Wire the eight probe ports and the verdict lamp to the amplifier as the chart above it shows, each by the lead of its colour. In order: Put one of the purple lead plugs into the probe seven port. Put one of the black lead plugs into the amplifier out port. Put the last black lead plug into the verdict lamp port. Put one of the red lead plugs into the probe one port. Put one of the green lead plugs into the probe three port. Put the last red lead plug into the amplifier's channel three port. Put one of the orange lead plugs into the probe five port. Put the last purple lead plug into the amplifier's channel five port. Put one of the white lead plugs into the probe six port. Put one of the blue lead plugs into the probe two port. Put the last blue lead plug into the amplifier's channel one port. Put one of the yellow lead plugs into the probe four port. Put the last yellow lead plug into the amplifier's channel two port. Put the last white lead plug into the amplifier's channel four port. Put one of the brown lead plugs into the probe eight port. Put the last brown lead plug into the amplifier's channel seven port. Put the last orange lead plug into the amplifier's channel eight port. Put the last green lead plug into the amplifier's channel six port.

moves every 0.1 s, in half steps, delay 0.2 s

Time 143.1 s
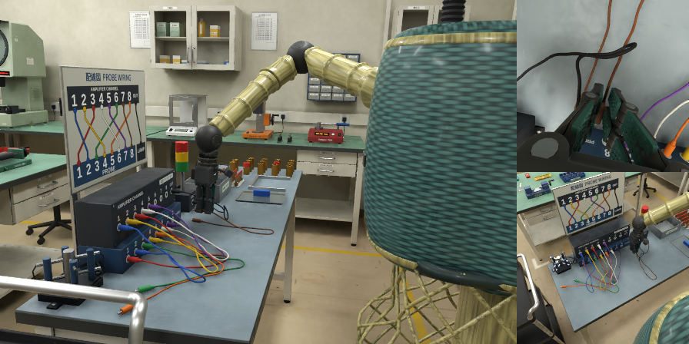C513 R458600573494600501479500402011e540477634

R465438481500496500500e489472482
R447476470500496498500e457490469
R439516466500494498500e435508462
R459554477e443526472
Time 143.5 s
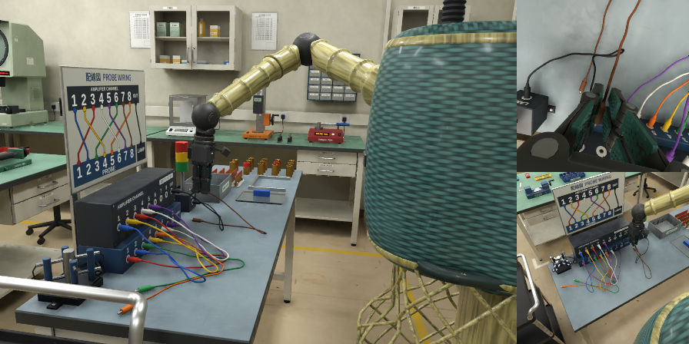C513 R454584571494600501481500402011e542470633

R484576493e462534487
R498584500e472536493
R500580502e476536495
R500564498500500502500e480534495
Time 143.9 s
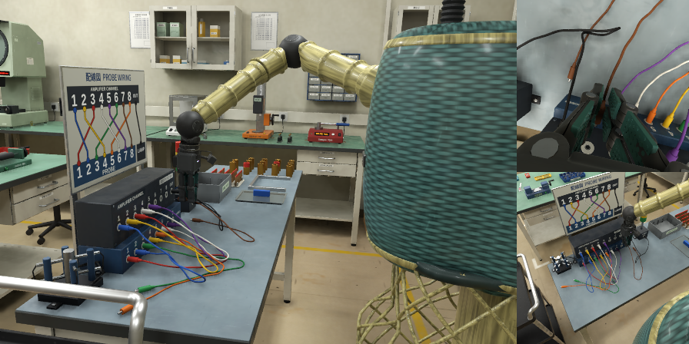C513 R445593567496600501483500401011e531475627

R498544498e486526498
R500524500
R502514500
hold
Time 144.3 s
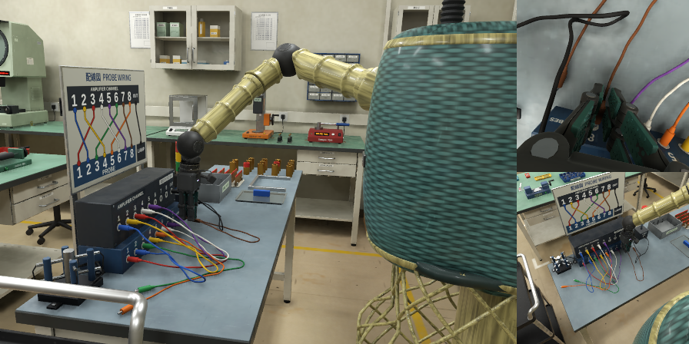C513 R445608567495600501483500401011e526482625

hold
R500498500
hold
hold
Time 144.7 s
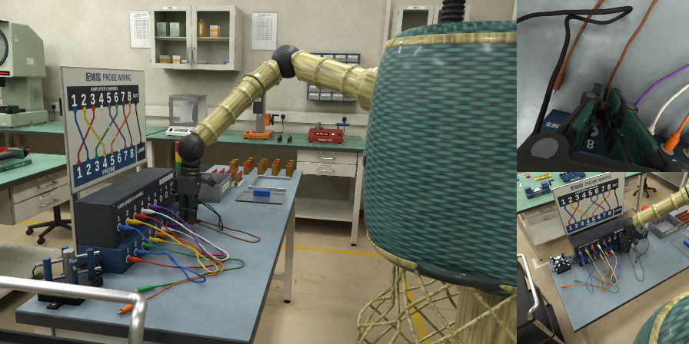C513 R445609567495600501483500401011e525483625

hold
R490500502
R480500503
R478500501
R482500501
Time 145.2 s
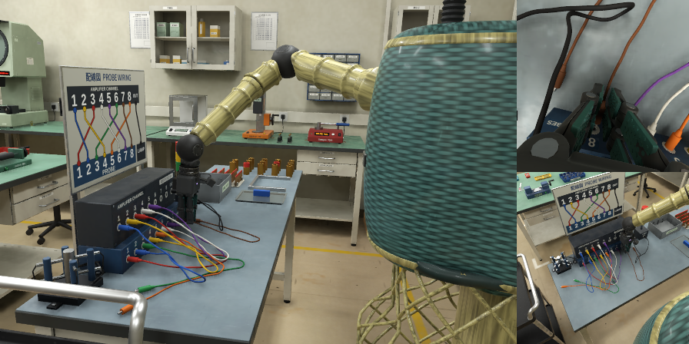C513 R443609567495600501483500401011e525483625

R482500501
R482500501
R482500501
R486500500
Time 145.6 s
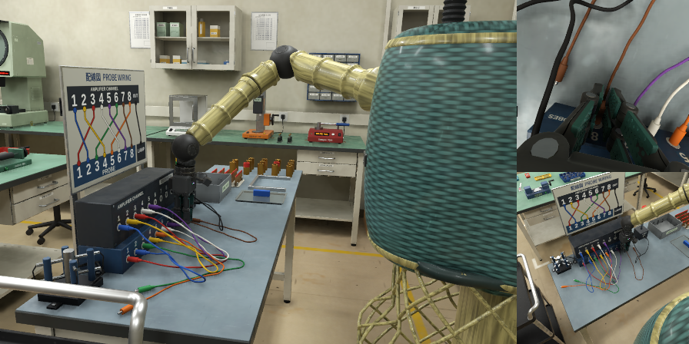C513 R441609568496600501483500401011e523483624

R492500500
R498500498
R500500498
R502500496
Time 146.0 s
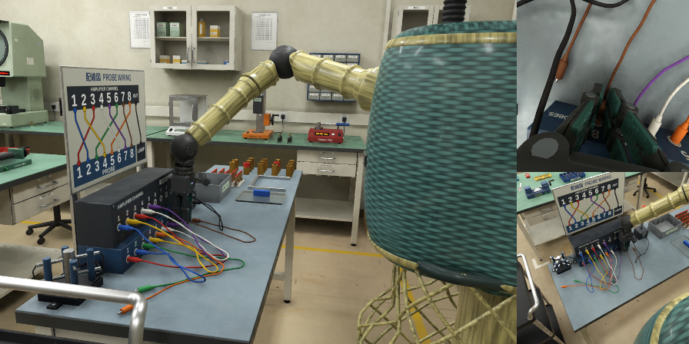C513 R440609568496600501483500401011e522483623

R502500496
hold
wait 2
R500500498500500500515e502508504
hold
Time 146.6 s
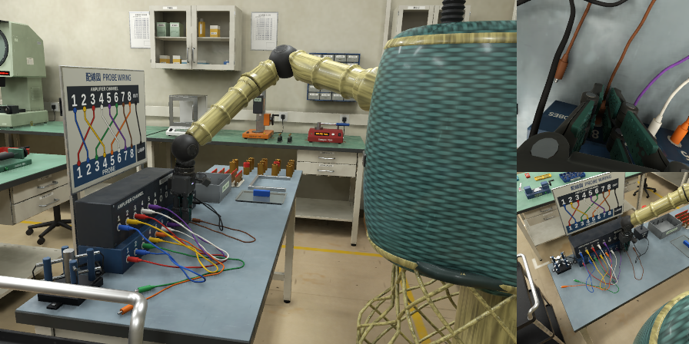C513 R440610568495600501483500401011e523483623

hold
R500500498
R500496498
R502480498
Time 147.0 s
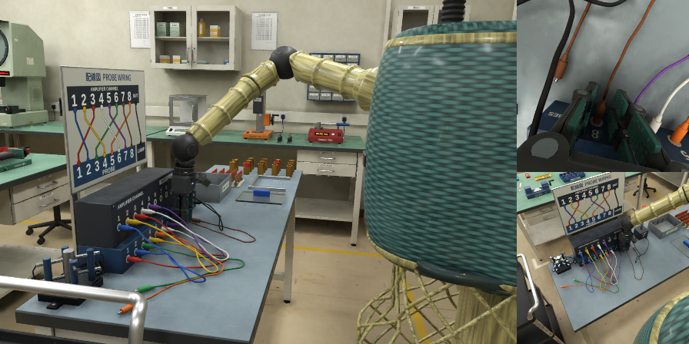C513 R440610568495600501483500402027e523484624

R502458500
R502436498e524468509
R504420498e530464511
R504414500e530462509
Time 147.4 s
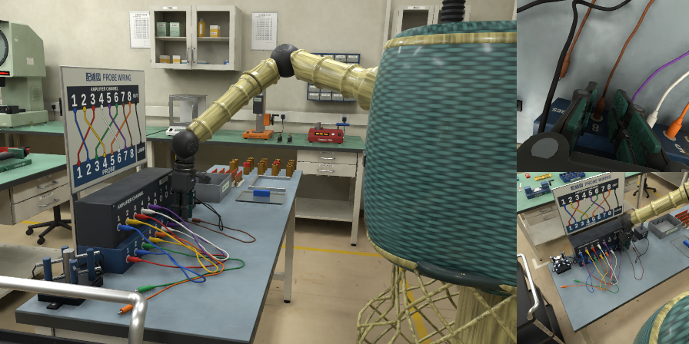C513 R440605568495600501483500402027e525481624

R506418504e532462509
R519434523e545472521
R535454547500502498500e561484536
R546478567500504498500e567498542
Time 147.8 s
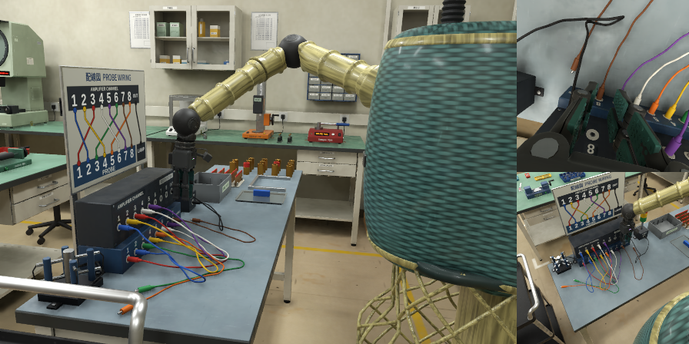C513 R441587568494600501483500401027e532472627

R546500571500504500500e567508542
R534516551500504500500e545512529
R519524525e518514515
R506518508e504510506
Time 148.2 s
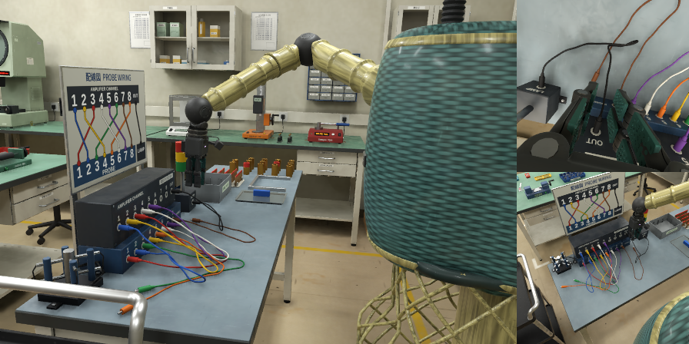C513 R451581581494600501481500402027e546472635

hold
R500498500
hold
R500500500500502500492
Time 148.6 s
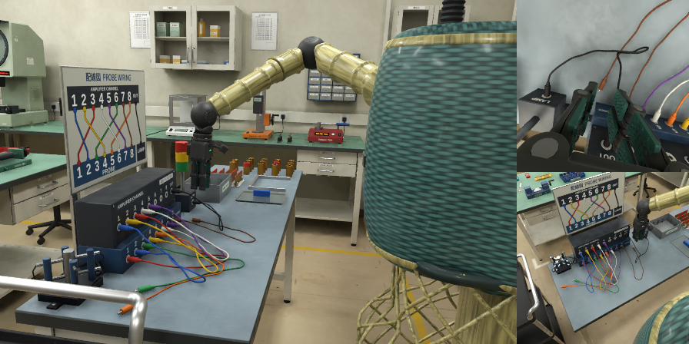C513 R453585585495600501480500402027e549474638

R502508502500510500500
R502516506500520500500
R502526508500522500500
R502534506500518500500
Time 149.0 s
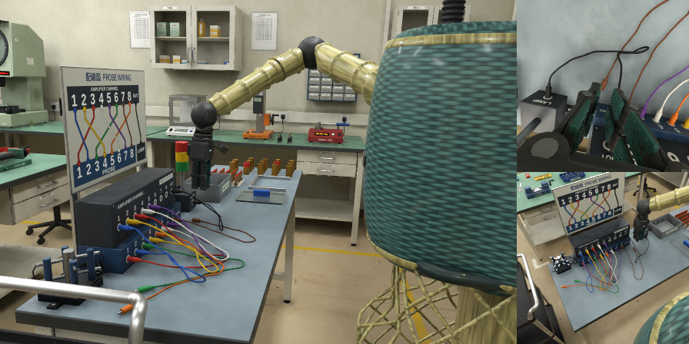C513 R453586585495600501476500403019e549474638

R502542502500510500500e488516500
R502546500e486520500
R502548498e482522497
R502548498e484520497
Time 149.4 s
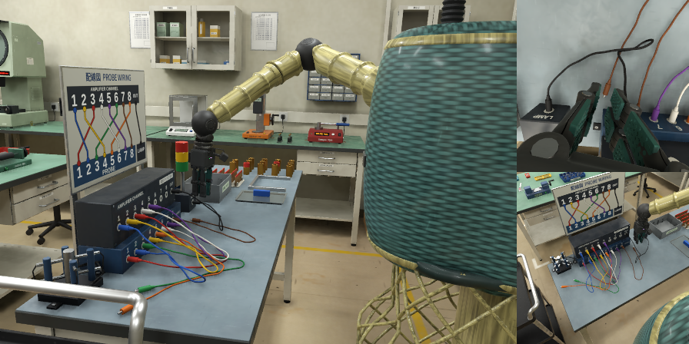C513 R453593587495600501464499407019e546476637

R500548498e480524495
R500548498e480524495
R500540494e480520493
R500532488500500500500e482514493
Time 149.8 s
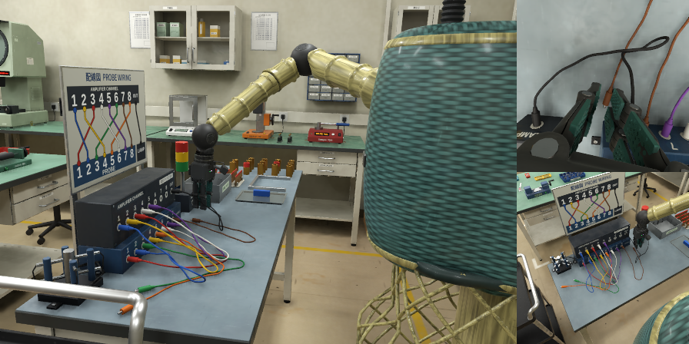C513 R454604587495600502464500407019e542481636

R502524484e484510494
R502516484e488504494
R500516490e488506494
R500518496e492510498
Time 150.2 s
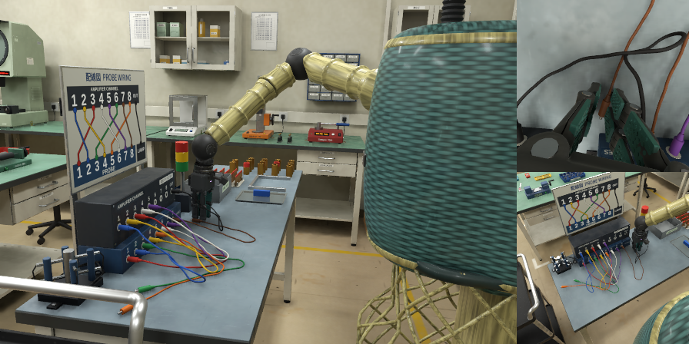C513 R454612585495600502464500407019e538484635

R500512498
hold
hold
R500500498500500500481
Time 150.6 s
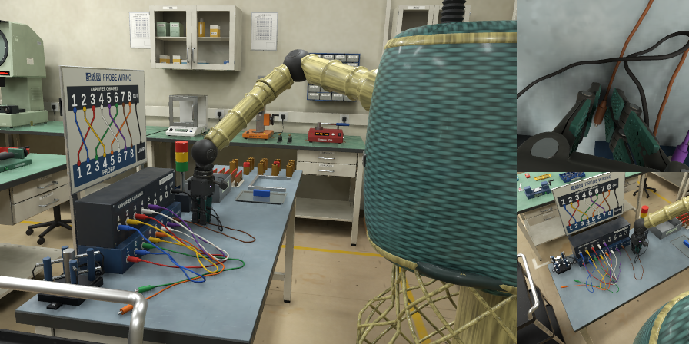C513 R454615584495600502464500407019e536485634

hold
hold
hold
hold
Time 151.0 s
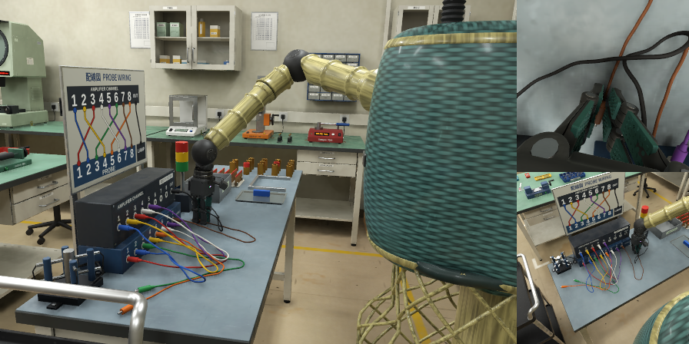C513 R454616583495600502464500407012e536486634

hold
R500474500
R500448500
R500426498e526468507
R500414498e532466509
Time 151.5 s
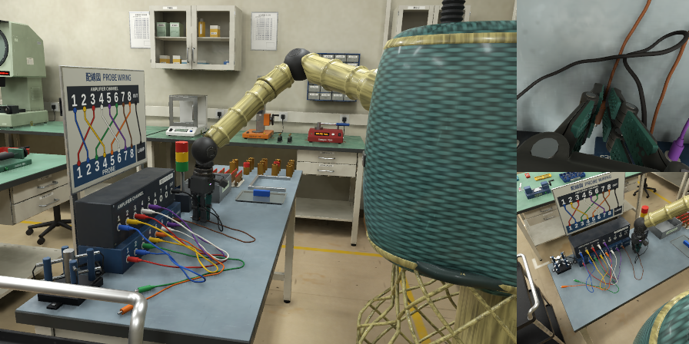C513 R453612584495600502464500407011e537484634

R498410500e532466507
R498412496e528464503
R491418482502496500500e510464492
R477430461502492500500e487468482
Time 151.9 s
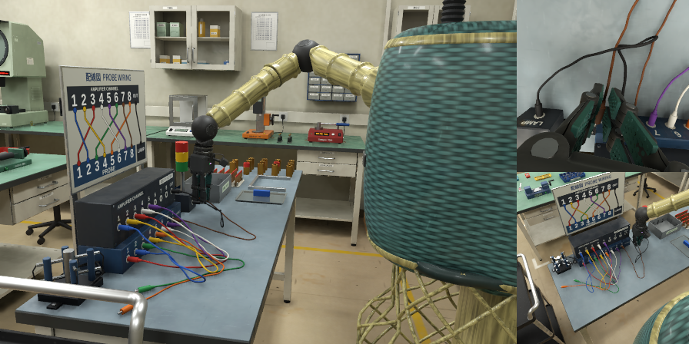C513 R454593583495600501464499407011e544477636

R462460431500486498500e453476464
R451488410500480498500e428486450
R447504404500478500500e420496443
R453512412500480502500e428504448
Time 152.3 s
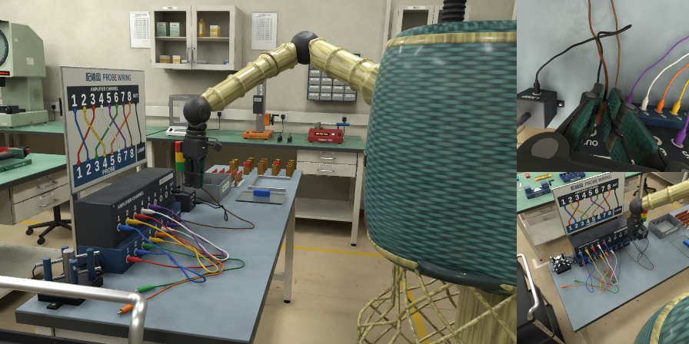C513 R448581572495600502472500404011e541470632

R470524445498488502500
R485532478
R494526496
R498514500
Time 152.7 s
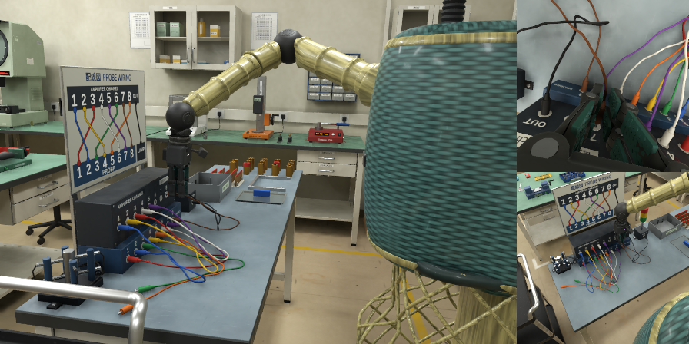C513 R439585557495600501483500401011e526470621

R500506498
hold
hold
hold
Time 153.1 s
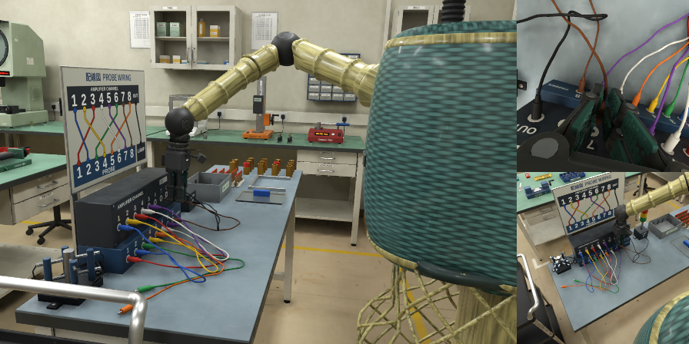C513 R438588557495600501483500401011e524472620

hold
hold
R490498502
R478500503
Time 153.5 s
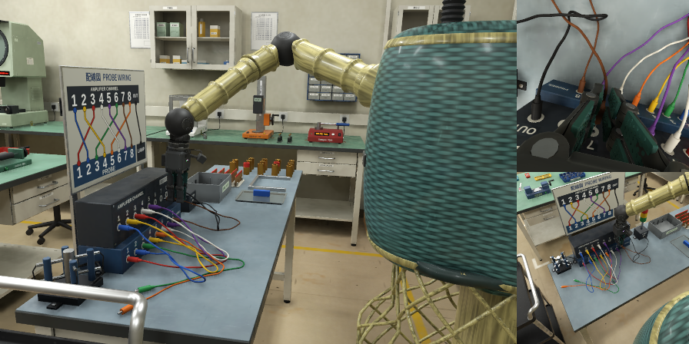C513 R438588557495600500483500401011e524472620

R478500503e488510494
R482500501e492508496
R482500501e492508496
R482500501
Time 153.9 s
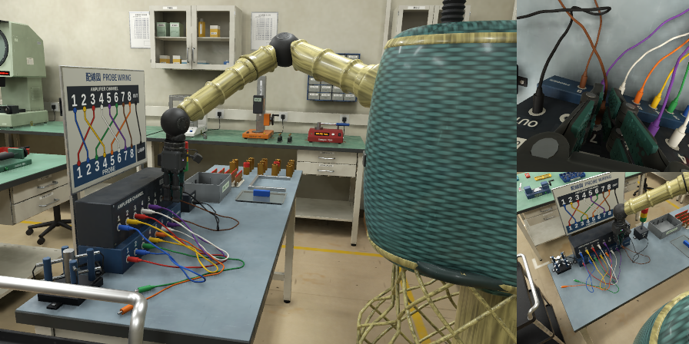C513 R435588558496600501483500401011e522473619

R482500501
R486500502
R494500500
R498500498
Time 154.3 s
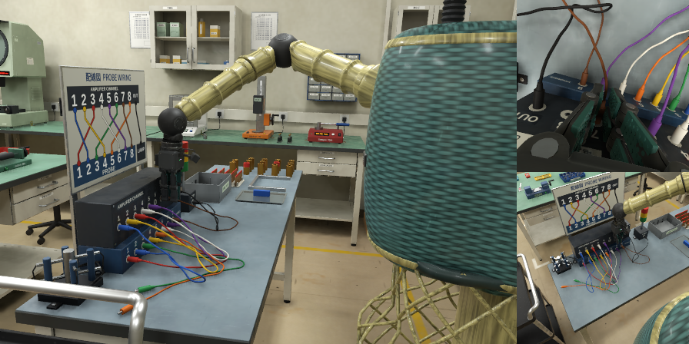C513 R433588558496600501483500401011e521474618

R500500498
R502500498
hold
hold
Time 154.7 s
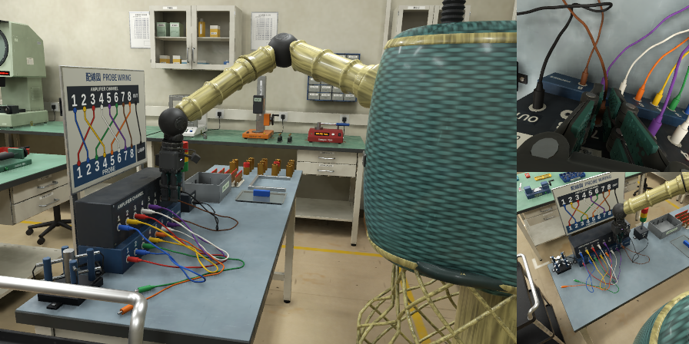C513 R433588558495600501483500401011e521473619

hold
R500500498500498500515
hold
hold
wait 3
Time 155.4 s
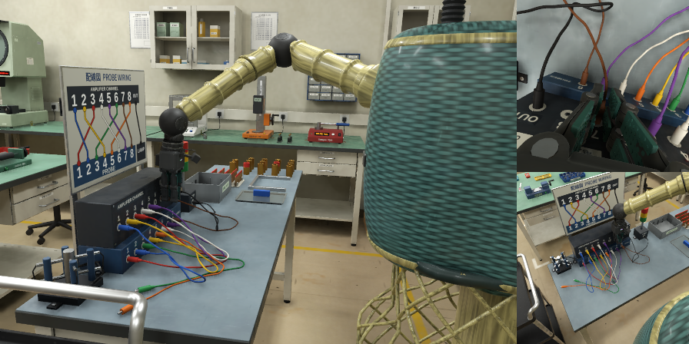C513 R433588558495600501483500401011e521473619

R500494498
R508476494
R515460482500498500500e512480502
R514464450500486500500e496482488
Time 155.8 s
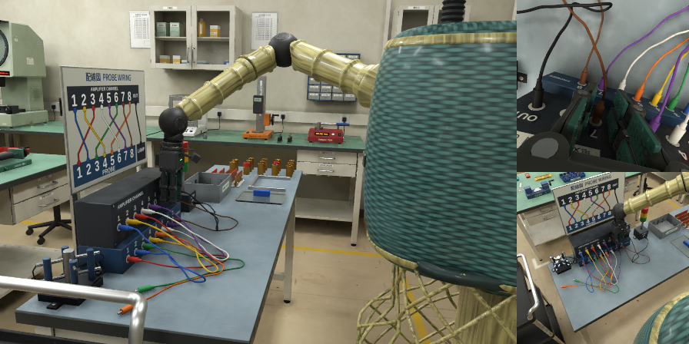C513 R434587558495600501484500401027e521473619

R509478416500474500500e473486467
R501490398502468500500e457492455
R499496392500466500500e452498448
R500498390500464500500e448504444
